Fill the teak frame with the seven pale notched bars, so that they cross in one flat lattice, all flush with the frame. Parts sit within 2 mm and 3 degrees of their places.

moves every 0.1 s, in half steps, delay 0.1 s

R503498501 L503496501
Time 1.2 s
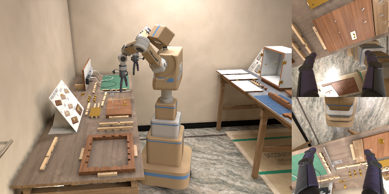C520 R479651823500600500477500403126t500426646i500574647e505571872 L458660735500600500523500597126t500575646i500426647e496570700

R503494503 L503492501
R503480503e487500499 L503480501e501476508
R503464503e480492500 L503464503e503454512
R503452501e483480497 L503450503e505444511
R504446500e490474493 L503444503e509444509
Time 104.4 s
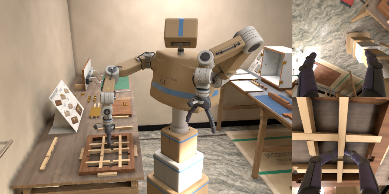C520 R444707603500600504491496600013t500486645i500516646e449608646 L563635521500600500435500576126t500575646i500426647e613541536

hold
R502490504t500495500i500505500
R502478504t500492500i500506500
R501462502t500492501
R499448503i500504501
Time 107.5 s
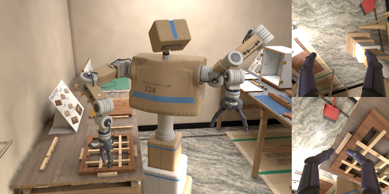C520 R450691529500600500444500583031t500475646i500524646e426598571 L594635515500600500406500535126t500575646i500426647e630541553

hold
hold
hold
R498498505
R489498509500508500500
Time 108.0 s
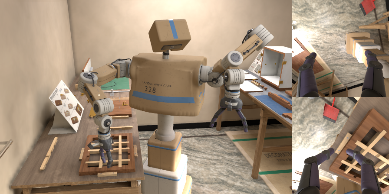C520 R450691529500600500444500583031t500475646i500524646e426598571 L594635515500600500406500535126t500575646i500426647e630541552

R474498516500516500500
R450498529500530500500
R429498541500544500500
R415498549500554500500
R406498554500560500500
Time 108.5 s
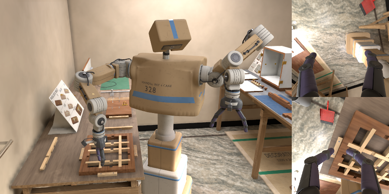C520 R438691536499600500468500595031t500475646i500524646e414598580 L594635515500600500406500535126t500575646i500426647e630541552

R405498556500562500500
R405496556500562500500
R404496554500562500500
R404498554500562500500
R402498555500564500500
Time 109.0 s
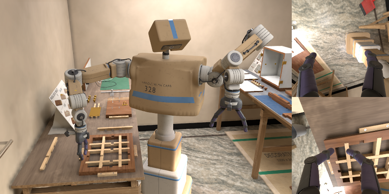C520 R412691550500600500524500597031t500475646i500524646e399600599 L593635515500600500406500535126t500575646i500426647e630541552

R405498556500562500500
R405498556500562500500
R404498554500562500500
R404496554501562502500
R408496553501562502500
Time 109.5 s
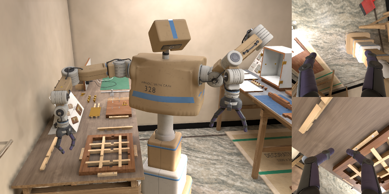C520 R386691564501600500574500568031t500475646i500524646e393600614 L593635515500600500406500535126t500575646i500426647e630541552

R406498554501562502500
R408498553501560502500
R411498551501558502500
R425502543499550503500
R455510527499530503500
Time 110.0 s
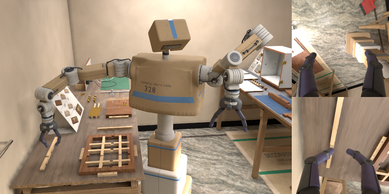C520 R362691578501600500598499518031t500475646i500524646e393602616 L593635515500600500406500535126t500575646i500426647e630541552

R482516513501514502500
R497512503
hold
hold
hold
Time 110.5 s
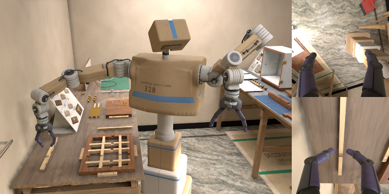C520 R357695581500600500600500508031t500475646i500524646e393604614 L593635515500600500406500535126t500575646i500426647e630541552

hold
hold
R504496500
R508494499
hold
hold
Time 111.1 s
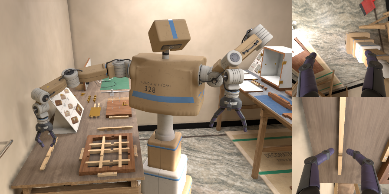C520 R358694580500600500600500508031t500475646i500524646e393604614 L593635515500600500406500535126t500575646i500426647e630541552

hold
R503504501498500501500
R505514502
R506530504
R505540502
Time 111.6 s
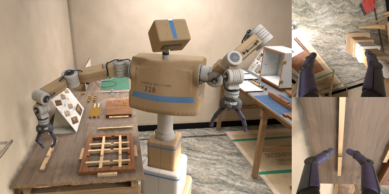C520 R358698580500600500600500508031t500475646i500524646e394606614 L593635515500600500406500535126t500575646i500426647e630541552

R503540503
R503536501
R503528501
R503518501
R503508501
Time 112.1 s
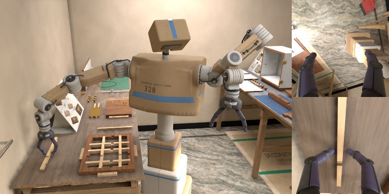C520 R358708580500600500600500508031t500475646i500524646e396612610 L593635515500600500406500535126t500575646i500426647e630541552

hold
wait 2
Rt500505500i500496500
hold
Rt500505500i500496500
Rt500505500i500496500
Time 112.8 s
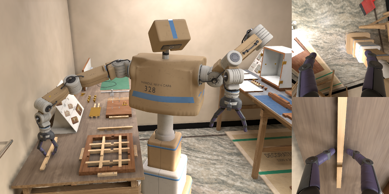C520 R358708580500600500600500508024t500480646i500521646e396612610 L593635515500600500406500535126t500575646i500426647e630541552

Rt500505500i500496500
Rt500505500i500496500
Rt500505500i500496500
Rt500505500i500496500
Rt500501500i500499500
